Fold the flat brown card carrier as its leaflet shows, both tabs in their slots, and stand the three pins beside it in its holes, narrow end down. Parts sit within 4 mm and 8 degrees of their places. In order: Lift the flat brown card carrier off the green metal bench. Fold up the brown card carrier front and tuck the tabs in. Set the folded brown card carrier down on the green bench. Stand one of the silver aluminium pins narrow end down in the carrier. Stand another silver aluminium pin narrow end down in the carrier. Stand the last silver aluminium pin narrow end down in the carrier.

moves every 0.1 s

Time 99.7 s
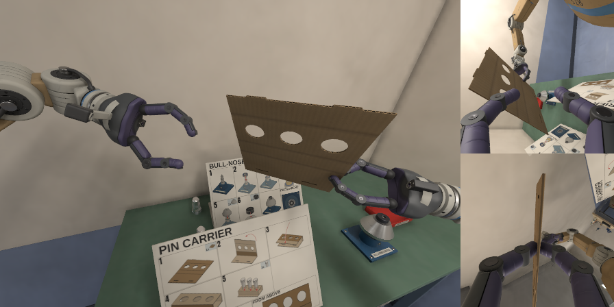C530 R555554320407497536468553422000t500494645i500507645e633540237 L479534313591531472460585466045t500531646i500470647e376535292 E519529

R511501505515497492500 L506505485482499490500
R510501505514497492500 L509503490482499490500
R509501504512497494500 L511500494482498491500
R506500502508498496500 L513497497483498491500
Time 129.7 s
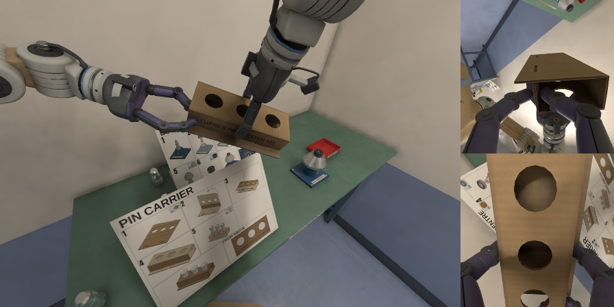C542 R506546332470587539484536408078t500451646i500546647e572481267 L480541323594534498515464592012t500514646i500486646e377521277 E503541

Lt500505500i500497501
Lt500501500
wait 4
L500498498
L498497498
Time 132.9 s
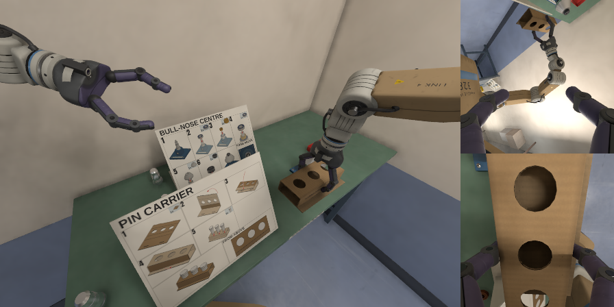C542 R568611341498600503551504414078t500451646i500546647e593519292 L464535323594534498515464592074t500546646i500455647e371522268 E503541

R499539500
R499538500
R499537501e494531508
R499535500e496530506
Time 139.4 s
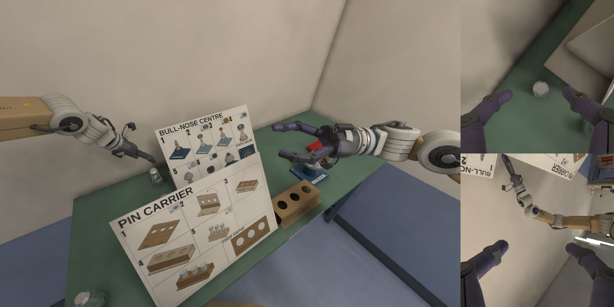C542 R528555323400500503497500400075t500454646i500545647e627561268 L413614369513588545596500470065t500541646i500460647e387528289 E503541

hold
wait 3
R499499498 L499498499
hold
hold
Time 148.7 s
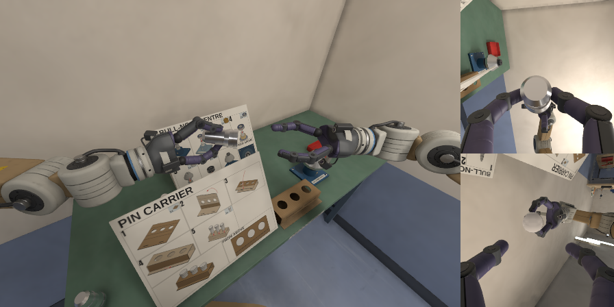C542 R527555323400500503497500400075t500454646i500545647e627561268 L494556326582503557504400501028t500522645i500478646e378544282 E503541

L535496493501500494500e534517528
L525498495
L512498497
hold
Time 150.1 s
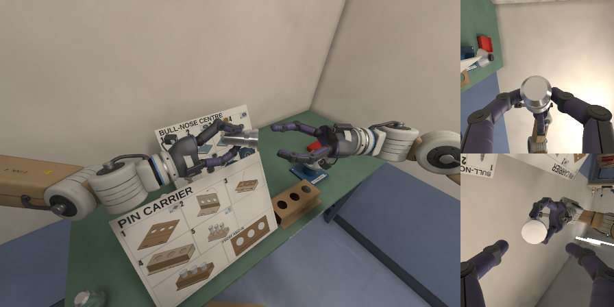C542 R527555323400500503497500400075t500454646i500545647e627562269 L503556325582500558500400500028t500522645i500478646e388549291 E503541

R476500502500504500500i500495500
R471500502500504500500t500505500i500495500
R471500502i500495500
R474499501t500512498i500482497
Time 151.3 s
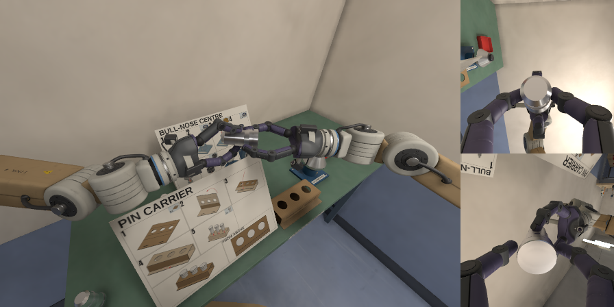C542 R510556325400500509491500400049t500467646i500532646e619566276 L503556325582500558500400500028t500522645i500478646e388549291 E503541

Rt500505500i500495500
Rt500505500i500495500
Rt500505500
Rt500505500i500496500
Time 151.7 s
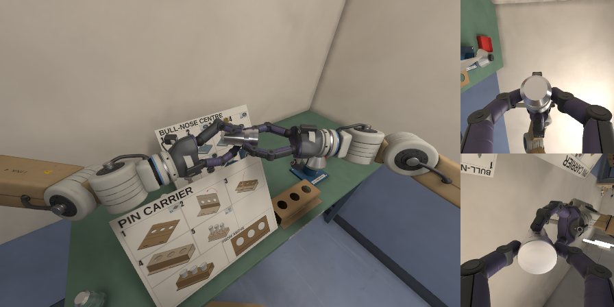C542 R510556325400500509491500400039t500473646i500528646e619566276 L503556325582500558500400500028t500522645i500478646e388549291 E503541

Rt500505500i500496500
Rt500499500i500496500
Rt500509497i500486496
Rt500520493i500472490
Rt500529488i500463482
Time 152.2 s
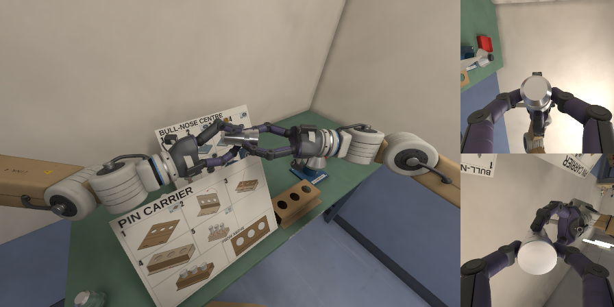C542 R510556325400500509491500400034t500474646i500525646e618566276 L503556325582500557500400500028t500522645i500477646e389549291 E503541

hold
Rt500528488i500463482
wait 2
Lt500487496i500521493
Lt500499500i500501500
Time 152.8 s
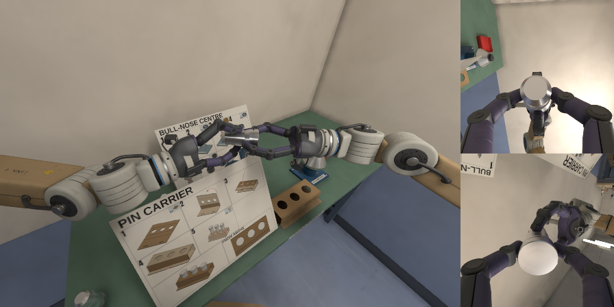C542 R510556325400500509491500400032t500476645i500525646e618566276 L503556325582500557500400500029t500522645i500477646e389549291 E503541

Lt500502500i500498500
Lt500504500i500497500
Lt500511500i500491500
Li500490499
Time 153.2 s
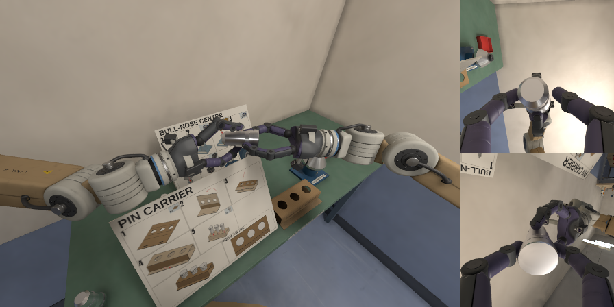C542 R510556325400500509491500400032t500476645i500525646e619566276 L503556325582500558500400500043t500530646i500470647e388549291 E503541

hold
Li500497500
L495499499t500507500i500494500
L486499500
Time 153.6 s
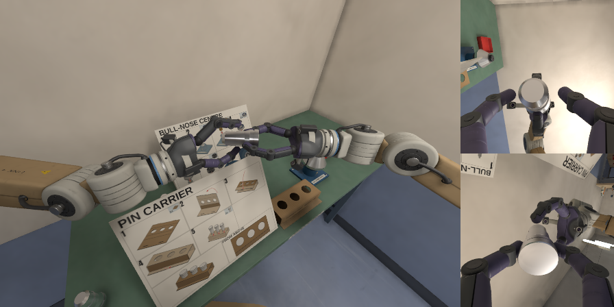C542 R510556325400500509491500400032t500476645i500525646e618566276 L501556325582500558500400500058t500537646i500463646e388549291 E503541

L474499503
L462499508
R500499499500500499500 L458499514
R504502500500500496500 L460499521
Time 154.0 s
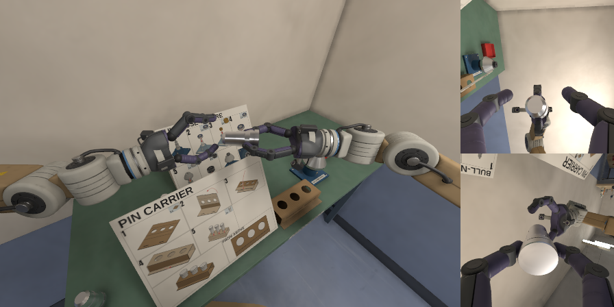C542 R510557325400501509491500400032t500476645i500525646e619565276 L486556330582500558500400500064t500540646i500460646e376546280 E503541

R511506502501500492500 L468499521e482490479
R518511504501499487500 L480498515e491492489
R522515505500498483500e506472504 L489498508
R524517505500498481500
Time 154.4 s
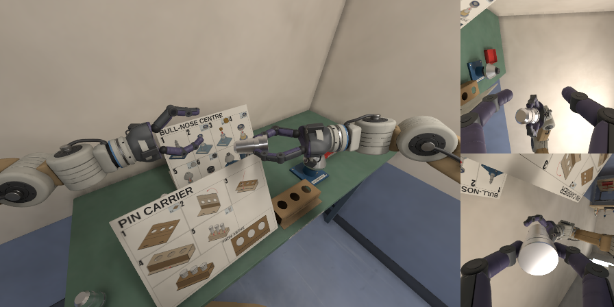C542 R517562327402517508493502400032t500476645i500525646e621558276 L478556336582500557500400500064t500540646i500460646e370543273 E503541

R524516504500498481500 L499499499
R524517504500498480500
R524516505500497480500
R523516505500498480500
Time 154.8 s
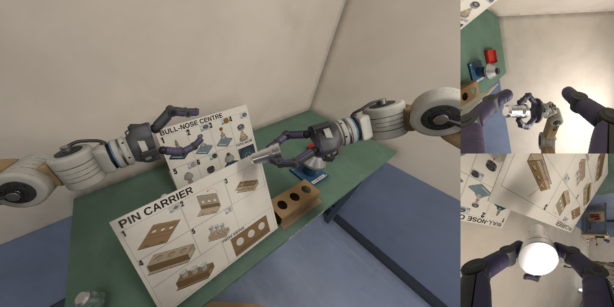C542 R527571329410544505497504400032t500476645i500525646e622547279 L478556336582500558500400500064t500540646i500460646e370544273 E503541

R523517505500498480500
R523517505501498480500
R523517504501498480500
R522518504500498480500
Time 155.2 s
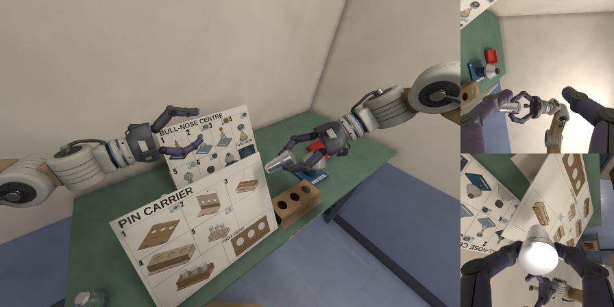C542 R537579332425566503501505400032t500476645i500525646e618537282 L478556336582500558500400500064t500540646i500460646e370544273 E503541

R520520504500498480500
R516521504500498480500
R513522503500498480500e478478512
R510523502501498480500
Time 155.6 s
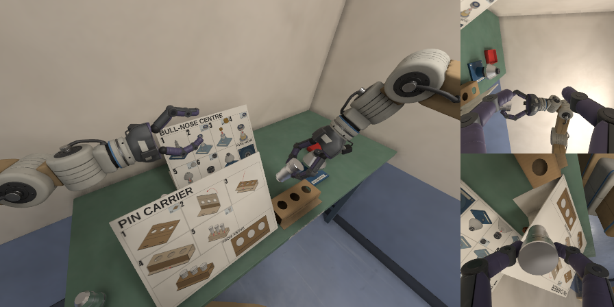C542 R546590334450586500506504400032t500476645i500525646e611530286 L478556336582500558500400500064t500540646i500460646e370544273 E503541

R508526501501498480500
R505528500500498480500e470489514
R503528500500498481500
R501529499501497480500
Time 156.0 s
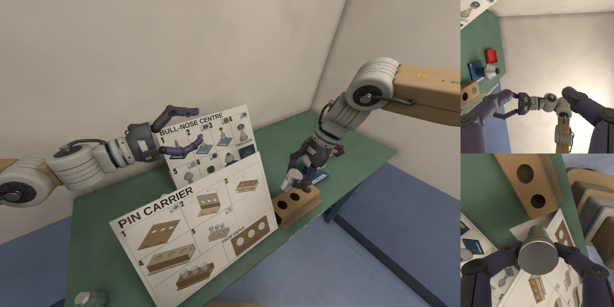C542 R548601335472596500509502400032t500476645i500525646e600525291 L478556336582500558500400500064t500540646i500460646e370544273 E503541

R500531498501498481500e460499515
R500530499501498481500e458501513
R501529499501499485500e464507511
R501526498500499492500
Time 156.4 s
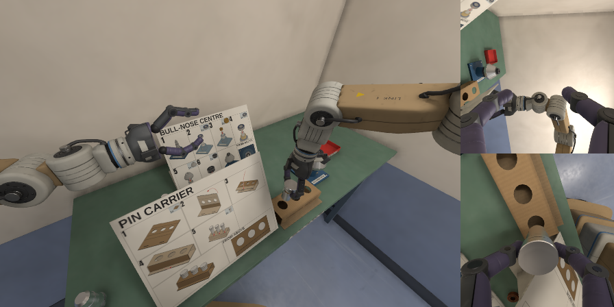C542 R549616335499600500513500401032t500476645i500525646e585526296 L478556336582500558500400500064t500540646i500460646e371544273 E503541

R501518498500500497500
R501508498
hold
hold
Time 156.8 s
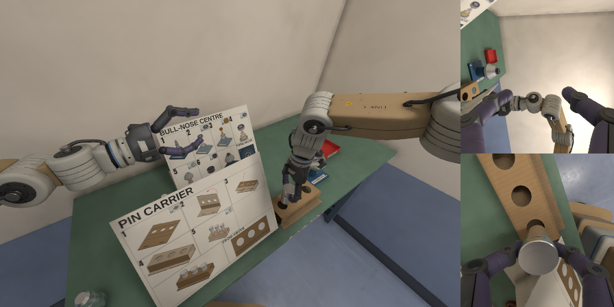C542 R549620335500600500513500401032t500476645i500525646e582529297 L478556336582500558500400500064t500540646i500460646e370544273 E503541

hold
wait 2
R502497499 L503498499
hold
R502498498
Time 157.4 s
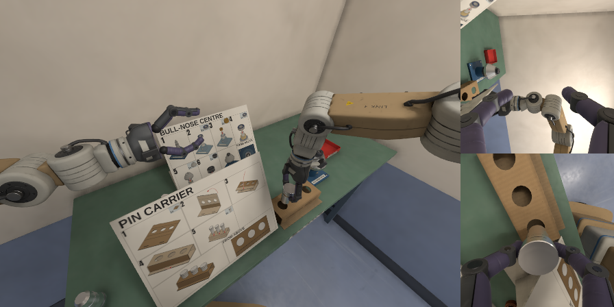C542 R549620335500600500513500401032t500476645i500525646e583529297 L479556336582500557500400500064t500540646i500460646e371544273 E503541

Rt500526489i500462481
hold
R501499499
R501504499
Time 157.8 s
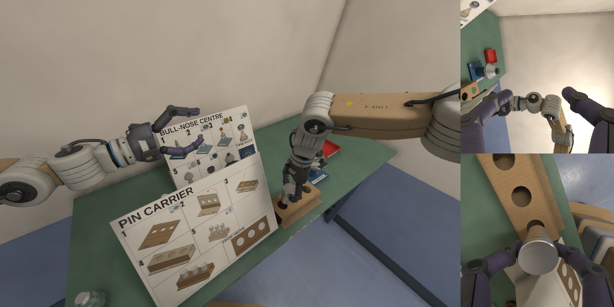C542 R549620335500600500513500401032t500476645i500525646e583529297 L479556336582500558500400500064t500540646i500460646e371544273 E503541

R500510499500499500500
R500517500
R500521500
R501523499
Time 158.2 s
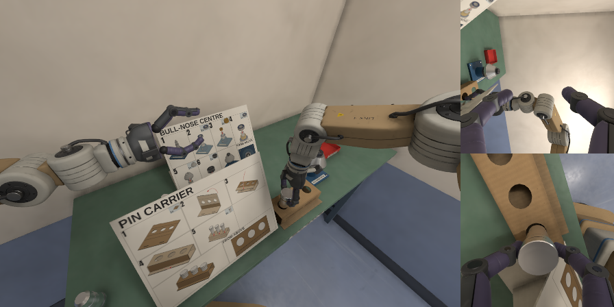C542 R549628336500600500514500401032t500476645i500525646e581534298 L479556336582500558500400500064t500540646i500460646e371544273 E503541

R501522499
R501519499
R501515498
R501509498
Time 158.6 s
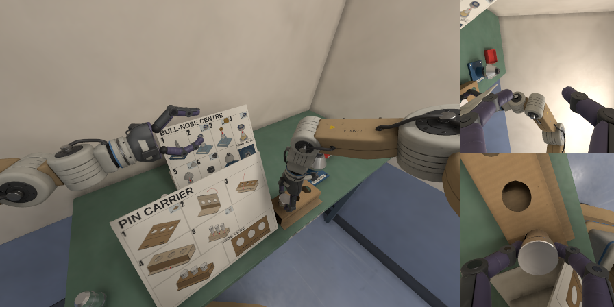C542 R549636336500600500514500401032t500476645i500525646e580539299 L479556336582500558500400500064t500540646i500460646e371544273 E503541

R501506498
hold
hold
hold
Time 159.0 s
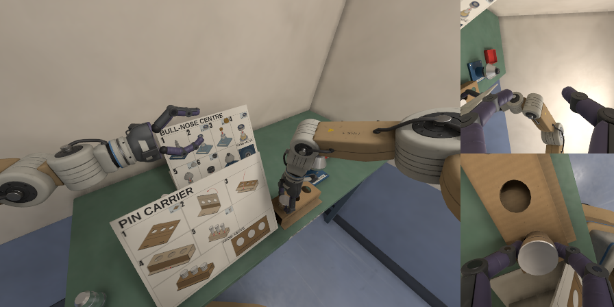C542 R549638336500600500514500401032t500476645i500525646e580541299 L479556336582500558500400500064t500540646i500460646e371544273 E503541

Rt500520493i500470488 L499500498500501503500
Rt500507498i500489497 L495501498500502506500
Rt500499500i500501500 L489503499501504511500
Rt500497500i500503500 L483506499501505515500
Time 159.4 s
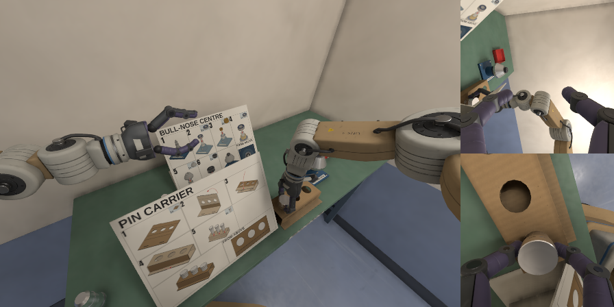C542 R549638336500600500514500401036t500474646i500526646e580541299 L475558336584509554511401499064t500540646i500460646e369541271 E503541

Rt500496500i500504500 L480507500500505518500
R501497499t500498500i500502500 L479508500500506519500
R501487499t500492500i500508500 L480507499500506519500
R501475498501500501500t500483500i500516500 L480507499500506520500
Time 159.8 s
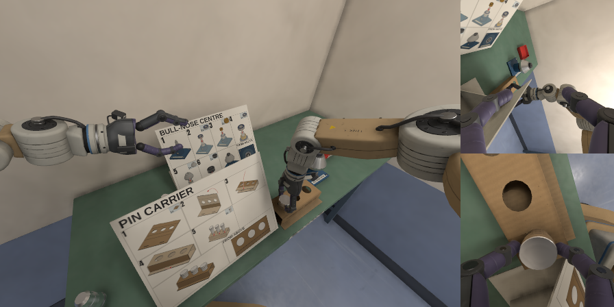C542 R549634336500600500514500401047t500468646i500532646e580539299 L466562335582531548537407497064t500540646i500460646e366535265 E503541

R500464497500500504500t500484500i500515500 L481507499500506520500
R498459496500500508500i500511500 L482507499500506520500
R496460495499501514500 L481507499500506520500
R495465493499502518500 L481508500501506520500
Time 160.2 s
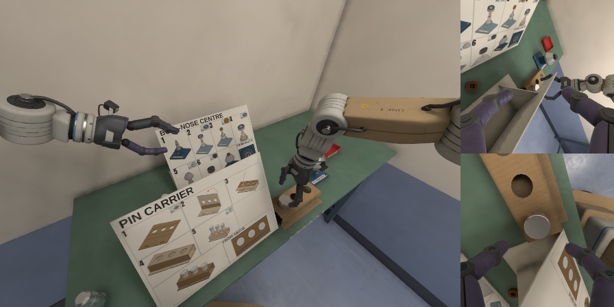C542 R547619335486599500512502401074t500455646i500545646e590531296 L457567335574553541560421492064t500540646i500460646e367530265 E503541

R494468493498502520500 L482508500501506520500
R493468493498501521500 L482509499500506520500e510480509
R493468493499501521500 L482510499500506519500
R493468493499501521500 L482512500500506519500
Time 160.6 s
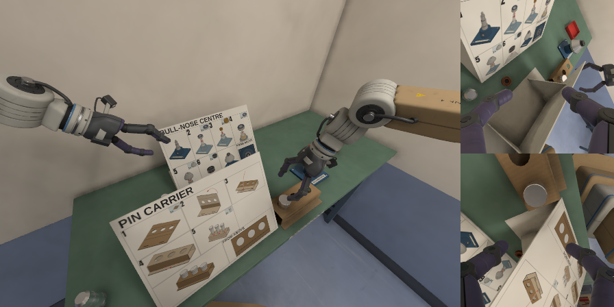C542 R544607333461592500510504401074t500454646i500545646e604530290 L450571336563569536577437487064t500540646i500460646e369523267 E503541

R493469493499502521500 L484518500501505520500
R493470493499502521500 L487524500501505520500
R493470493499501521500 L489532501500506520500
R493469493498501521500 L491538502500506520500
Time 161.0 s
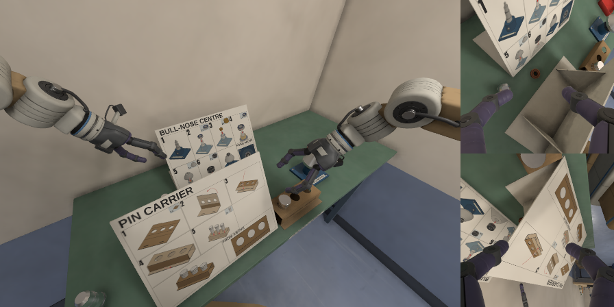C542 R540594330436577500506505400074t500454646i500545646e616533283 L443582336544584532590461479064t500540646i500460646e375519273 E503541

R493470493498501520500 L493544502501505519500e523497525
R492469493499502521500 L494548502501505519500
R491469492499502521500 L495550502501506519500
R492470492499501521500e514513487 L496547502501505518500
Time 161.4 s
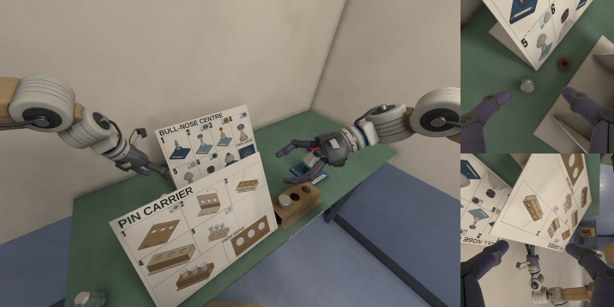C542 R535579327415553500502504400074t500454646i500545646e623539277 L439604338520594529595489470064t500540646i500460646e384519283 E503541

R492470493499501521500e511516488 L497537501501504514500
R491470493499501521500e509519490 L498524500501503509500
R490470493499502521500 L498510499
R490471492499502521500
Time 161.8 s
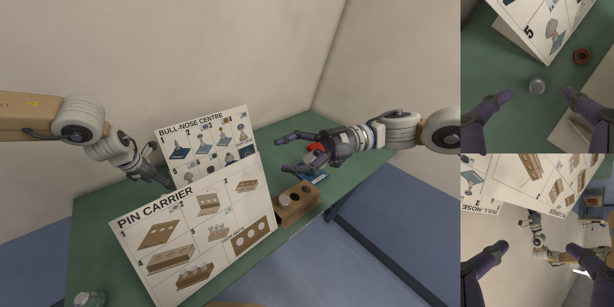C542 R532568325405530501500503400074t500454646i500545646e628545271 L438614338510595529594500467064t500540646i500460646e391522290 E503541

R490470492499502521500
R491473494500501519500
R492479496500501515500 L500499499
R494486497499501511500
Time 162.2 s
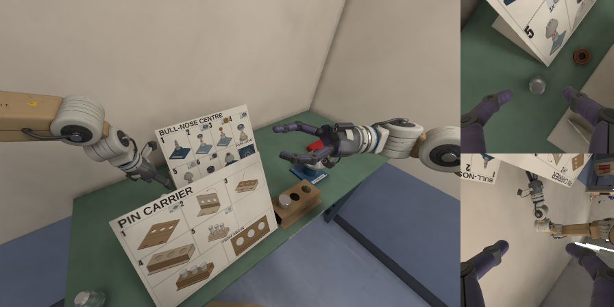C542 R528556323400503503497501400074t500454646i500545646e629553268 L438614338510595529594500467064t500540646i500460646e391522290 E503541

R496493497
R499497498500500502500
hold
hold
hold
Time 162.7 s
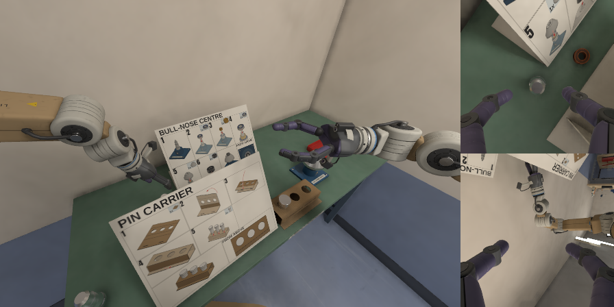C542 R528555323400500503497500400074t500454646i500545646e629555268 L438614338510595529594500467064t500540646i500460646e391522290 E503541

hold
R498500499
L499499499
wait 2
R499499498
hold
